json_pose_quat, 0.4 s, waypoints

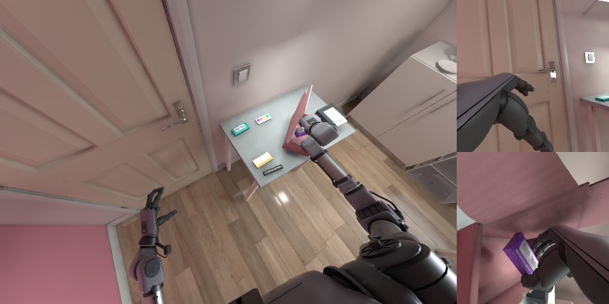R 465 -583 109, 3 -50 -86, 100 -4 5, 43, tips 15 17 124, 23 76 126, 5 75 125, -12 42 56, -28 39 51. L 401 174 113, 55 -56 -62, -79 -13 -59, 96, tips 15 12 123, 26 -105 124, 5 -106 125, -11 -40 66, -27 -38 60. Base. Camera 216 -25 783, 39 -17 -90, -41 -91 0
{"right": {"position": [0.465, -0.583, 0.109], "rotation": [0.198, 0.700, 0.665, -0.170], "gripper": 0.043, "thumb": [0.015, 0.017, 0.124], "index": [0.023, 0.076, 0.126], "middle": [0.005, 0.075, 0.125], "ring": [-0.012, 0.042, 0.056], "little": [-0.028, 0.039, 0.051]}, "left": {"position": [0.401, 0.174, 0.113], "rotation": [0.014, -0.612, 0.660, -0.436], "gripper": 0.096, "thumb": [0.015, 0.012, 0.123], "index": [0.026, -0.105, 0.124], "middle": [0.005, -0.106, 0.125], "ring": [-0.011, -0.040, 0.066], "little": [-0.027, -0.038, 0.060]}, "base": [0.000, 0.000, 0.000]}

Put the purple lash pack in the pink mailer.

{"right": {"position": [0.465, -0.584, 0.053], "gripper": 0.029, "thumb": [0.016, 0.029, 0.122], "index": [0.023, 0.071, 0.125], "middle": [0.005, 0.068, 0.123], "little": [-0.027, 0.039, 0.052]}, "left": {"little": [-0.027, -0.037, 0.060]}}
